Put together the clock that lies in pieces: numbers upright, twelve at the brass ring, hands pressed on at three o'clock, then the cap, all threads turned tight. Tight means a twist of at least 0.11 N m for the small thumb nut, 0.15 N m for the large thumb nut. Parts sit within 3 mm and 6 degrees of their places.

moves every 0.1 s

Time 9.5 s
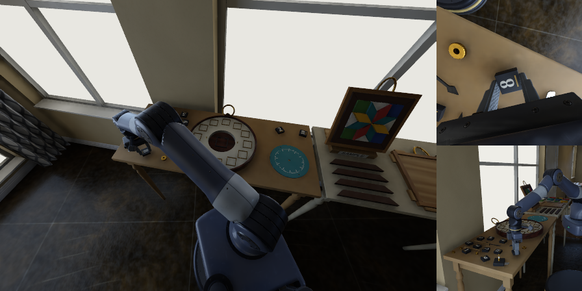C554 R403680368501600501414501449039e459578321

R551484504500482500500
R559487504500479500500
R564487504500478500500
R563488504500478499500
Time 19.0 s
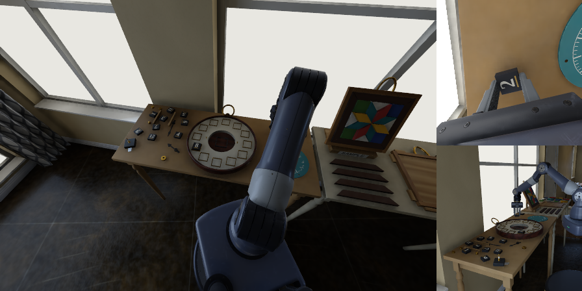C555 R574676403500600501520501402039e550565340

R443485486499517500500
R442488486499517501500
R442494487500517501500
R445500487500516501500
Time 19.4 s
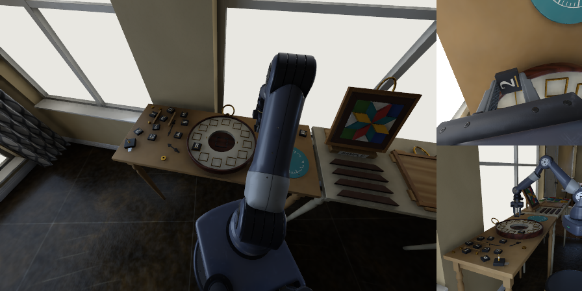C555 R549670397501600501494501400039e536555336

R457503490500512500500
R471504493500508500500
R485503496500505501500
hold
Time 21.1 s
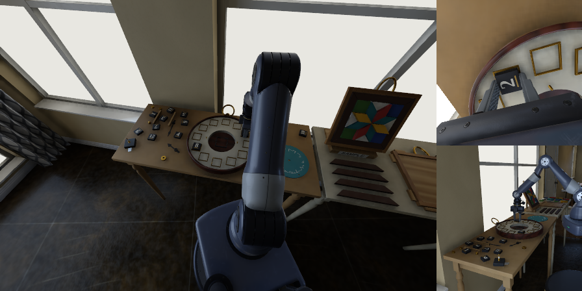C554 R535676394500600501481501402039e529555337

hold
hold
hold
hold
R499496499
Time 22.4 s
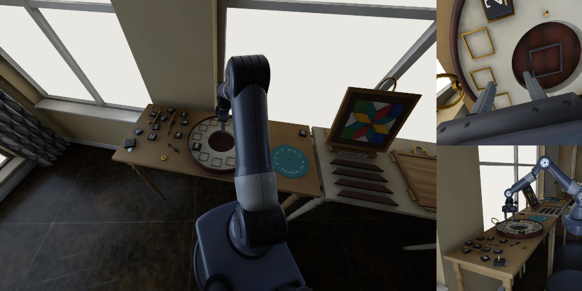C555 R502670405501600501484501401054e514558339

R439501519500498501500
R441501518500498501500
R439502519
R440502518500498500500
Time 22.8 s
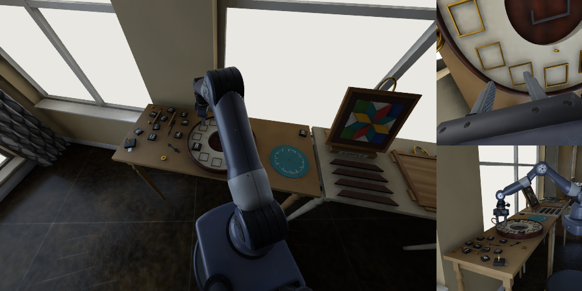C555 R475671413501600500487501401054e500568343

R440503518
R442507518500498501500
R447512517
R460513513501499501500
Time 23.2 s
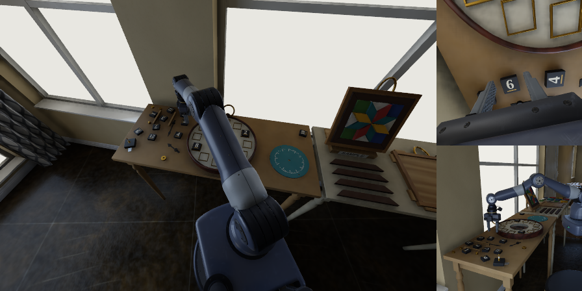C555 R451674421501600500489500401054e487587348

R473512508
R488507504
R496503501
hold
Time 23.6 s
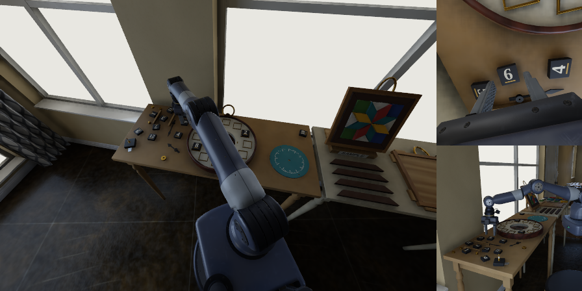C555 R446676422500600501489501401054e483596349

hold
R501505501
R501511501500501500500
R501514501500502500500
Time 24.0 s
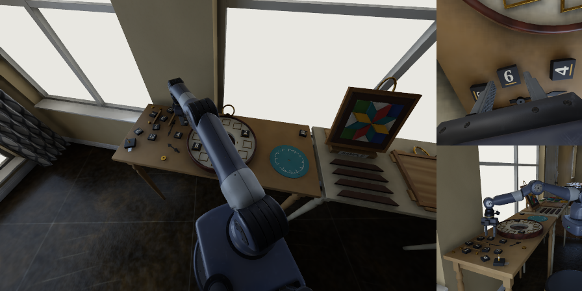C555 R446679423500600501488501401054e483598349

R500513501
R500513500500501500500
R501510500
R501505500
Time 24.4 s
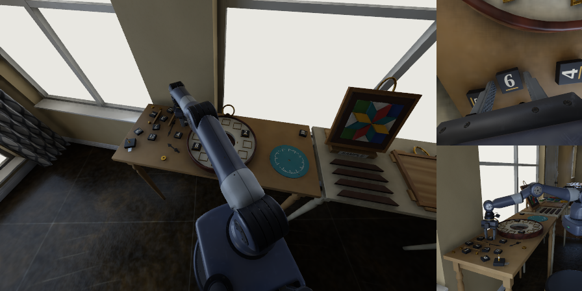C555 R446684423500600501487501401054e483602350

hold
hold
R500500499500500500460
R500501499500500500460
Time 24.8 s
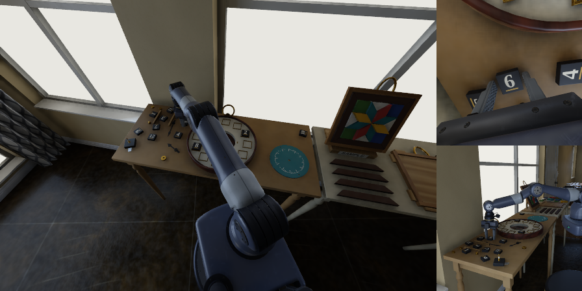C555 R446684423500600501487501401046e483602350

R500501500500500500460
R501500500500500500460
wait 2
R500501499
hold
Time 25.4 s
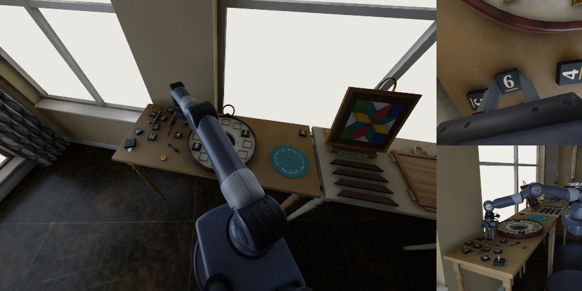C555 R446684423500600501487501401039e483602350

hold
hold
R501495499500499500500
R503488496500497500500
R509478487500492500500
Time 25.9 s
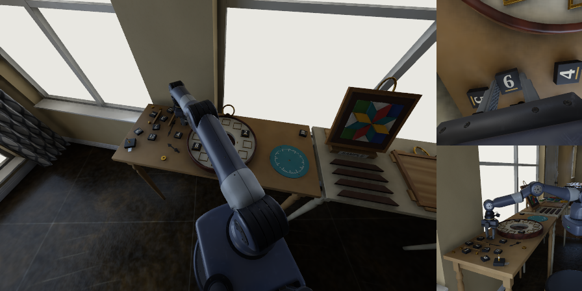C555 R447682422500600501489501401039e483599349

R516472476500487500500
R523473466500481500500
R528480458500476500500
R531489453500474500500
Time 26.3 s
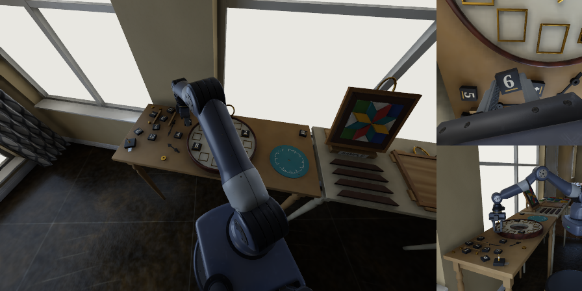C555 R456671409500600501516501401039e488572341

R533495450500472500500
R534499450499472499500
R534500449499472499500
R533501450499472500500
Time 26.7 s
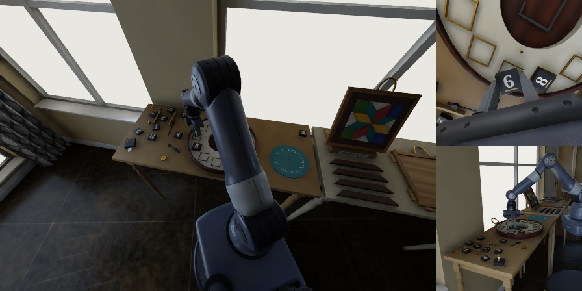C554 R470669387500600501556501417039e496554330

R534501450500471500500
R533502451500471499500
R533503451500472499500
R533504451500472500500
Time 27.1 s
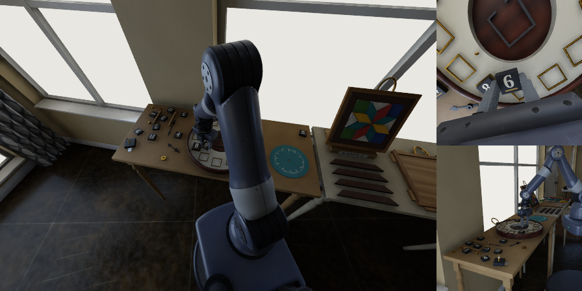C554 R484670366499600501586501448039e503543319

R531505453499473500500
R523506465499479499500
R516505476500486499500
R508503488500493500500
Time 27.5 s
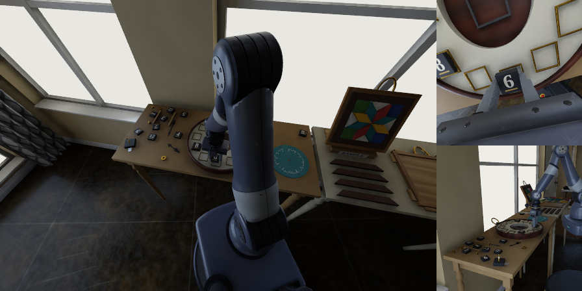C554 R494671350499600501598501478039e508538313

R503501496
hold
R500501500
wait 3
R500501500
hold
hold
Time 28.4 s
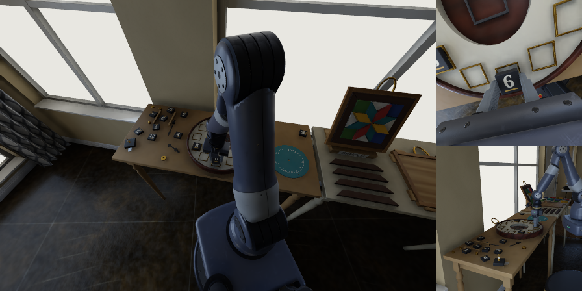C554 R495671349499600500598501480039e508538312

R500507500
R501512501
R501513501
R501510500
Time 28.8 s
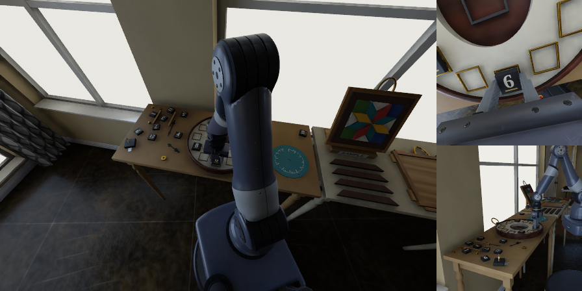C554 R495675349499600500598501480039e507540316

hold
R500504500500499500500
R500502500
hold
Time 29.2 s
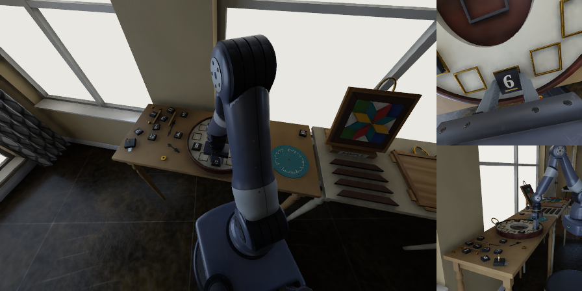C554 R495676349499600500598501481039e507541317

R500501500500500500510
hold
hold
hold
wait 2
